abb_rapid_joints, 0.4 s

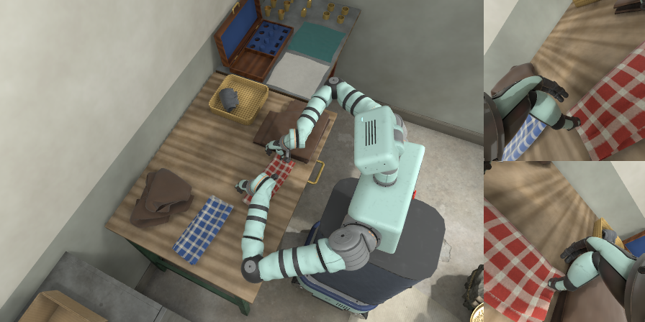R joints 76 53 -70 123 80 -109 129, 476 -112 846, -8 1 -100, 99 -12 -8, 44, tips 13 11 104, 18 68 105, 4 67 105. L joints 66 48 -55 116 75 -105 100, 505 100 847, -8 1 -100, -99 13 8, 44, tips 12 -11 105, 18 -67 105, 3 -68 105. Torso joints 186. Base. Camera 199 619 2148, 26 -43 -86, -89 -45 -5
T_ROB_R: MoveAbsJ [76.3,52.6,-70.2,123.1,79.7,-109.1,128.7], vmax, fine, tool0;
T_ROB_R: g_MoveTo 43.7;
T_ROB_R: Set_thumb [12.8,11.1,104.5];
T_ROB_R: Set_index [17.7,67.6,105.4];
T_ROB_R: Set_middle [3.8,67.3,105.3];
T_ROB_L: MoveAbsJ [65.8,47.7,-55.4,116.4,74.9,-104.6,100.5], vmax, fine, tool0;
T_ROB_L: g_MoveTo 43.6;
T_ROB_L: Set_thumb [12.5,-11.2,104.7];
T_ROB_L: Set_index [17.6,-67.1,105.4];
T_ROB_L: Set_middle [3.2,-67.6,105.4];
Set_torso [185.5];
Set_base [0.0,0.0,0.0];

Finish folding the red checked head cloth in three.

T_ROB_R: MoveAbsJ [73.2,51.2,-71.6,121.9,74.5,-107.2,128.1], vmax, fine, tool0;
T_ROB_R: g_MoveTo 44.3;
T_ROB_R: Set_thumb [13.0,10.6,104.4];
T_ROB_R: Set_index [17.6,67.7,105.4];
T_ROB_R: Set_middle [3.9,67.3,105.3];
T_ROB_L: MoveAbsJ [62.9,46.5,-56.6,115.1,69.9,-101.6,98.9], vmax, fine, tool0;
T_ROB_L: g_MoveTo 43.8;
T_ROB_L: Set_thumb [12.7,-11.5,104.7];
T_ROB_L: Set_index [17.6,-67.4,105.4];
T_ROB_L: Set_middle [3.3,-67.3,105.3];
Set_base [0.0,-0.2,0.0];
